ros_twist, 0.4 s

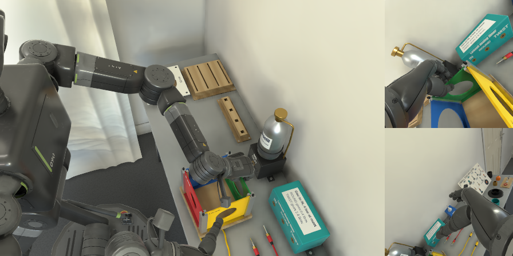R 500 -285 470, 67 57 -48, 66 -75 1, 96, tips 15 -12 123, 21 106 124, 4 106 125, -13 107 122, -28 104 102. L 576 23 155, 9 23 -97, -96 -25 -15, 0, tips 15 -39 124, 24 -55 125, 6 -54 125, -10 -43 56, -21 -39 53. Base. Camera 399 -489 1130, 2 59 -80, 100 -4 0

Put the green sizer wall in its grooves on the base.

right_twist: {linear: {x: 0.000, y: 0.000, z: 0.000}, angular: {x: 0.00, y: 0.00, z: 0.00}}
right_gripper: {position: 0.096}
right_thumb: {thumb_x: 0.000, thumb_y: 0.000, thumb_z: 0.000}
right_index: {index_x: 0.000, index_y: 0.000, index_z: 0.000}
right_middle: {middle_x: 0.000, middle_y: 0.000, middle_z: 0.000}
right_ring: {ring_x: 0.000, ring_y: 0.000, ring_z: 0.000}
right_little: {little_x: 0.000, little_y: 0.000, little_z: 0.000}
left_twist: {linear: {x: -0.002, y: -0.004, z: 0.022}, angular: {x: 0.00, y: 0.00, z: 0.00}}
left_gripper: {position: 0.006}
left_thumb: {thumb_x: -0.001, thumb_y: 0.018, thumb_z: 0.004}
left_index: {index_x: 0.001, index_y: -0.014, index_z: 0.002}
left_middle: {middle_x: 0.000, middle_y: -0.015, middle_z: 0.002}
left_ring: {ring_x: 0.000, ring_y: 0.000, ring_z: 0.000}
left_little: {little_x: -0.002, little_y: -0.002, little_z: 0.000}
cmd_vel: {linear: {x: 0.000, y: 0.000}, angular: {z: 0.000}}
